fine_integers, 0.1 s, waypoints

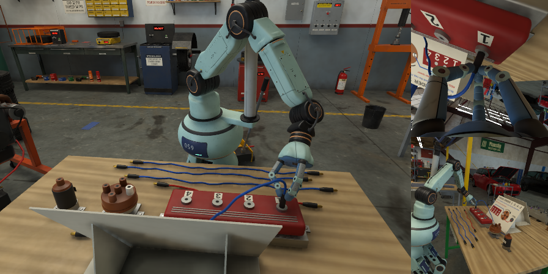R 335 503 118, 73 8 -68, -10 99 0, 3, tips 0 -19 144, 3 3 147, -6 1 147. Base. Camera 900 594 555, -76 -48 -44, -53 85 -1
33529,50267,11784,-1144,23124,570,328,0,-1893,14398,305,292,14685,-569,92,14696,0,0,0

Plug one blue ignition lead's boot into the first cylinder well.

33533,50282,12061,-1121,23163,564,5313,0,1525,11995,-3874,-2254,9250,3829,-2234,9280,56,-41,0
